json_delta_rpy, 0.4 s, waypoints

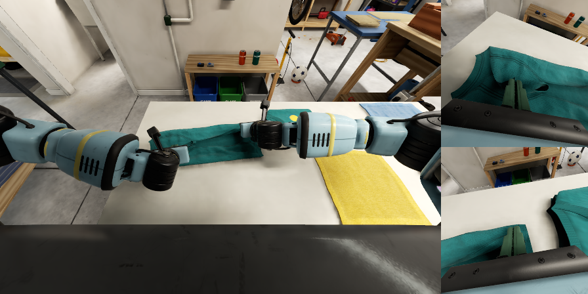R 618 -117 849, 78 11 -62, 14 -99 0, 1. L 493 169 858, 76 15 -64, 19 -98 0, 3. Base. Head 0 55. Camera 184 0 1304, 57 0 -82, 0 -100 0

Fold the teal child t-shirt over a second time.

{"right": {"position": {"x": 0.0, "y": 0.0, "z": -0.1}, "grip": 0.13}, "left": {"position": {"x": -0.5, "y": -0.1, "z": 0.1}, "rotation": {"roll": 0.0, "pitch": 0.0, "yaw": -0.1}, "grip": 0.13}, "base": {"forward": -0.2, "left": 0.0, "turn_left": 0.0}}
